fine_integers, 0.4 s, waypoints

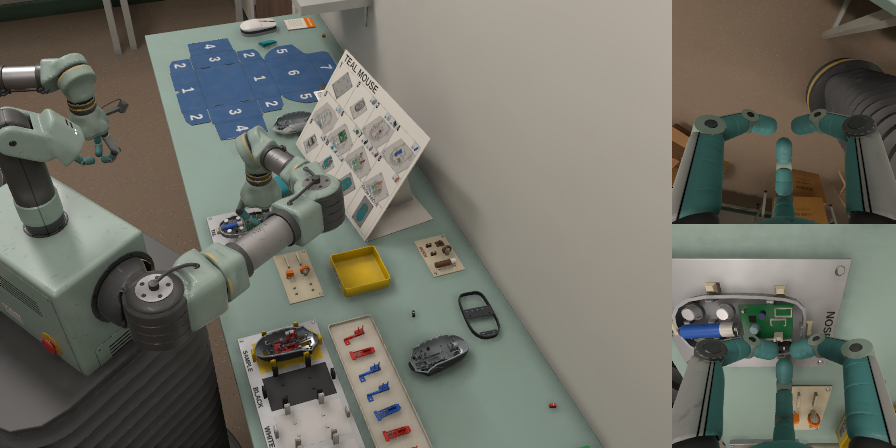R 515 -6 24, -1 -2 -100, 41 -91 2, 12, tips 0 -15 133, 14 8 132, -9 5 130. L 372 383 133, 0 0 -100, 28 -96 0, 18, tips 0 17 133, 14 -9 133, -15 -9 132. Base. Camera -339 -817 1175, 59 41 -70, 59 -81 1
51534,-639,2354,30515,6626,-166,1167,0,-1531,13254,1388,750,13234,-886,549,13017,37192,38265,13277,31078,4438,57,1794,0,1705,13254,1447,-854,13292,-1478,-851,13240,0,0,0

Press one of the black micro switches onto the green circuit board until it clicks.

52068,2,3394,30657,6655,21,1576,0,-1632,13236,1462,852,13219,-1301,762,13168,37202,38281,13266,31084,4441,65,1839,0,1689,13265,1508,-866,13284,-1503,-863,13256,-3,-7,2
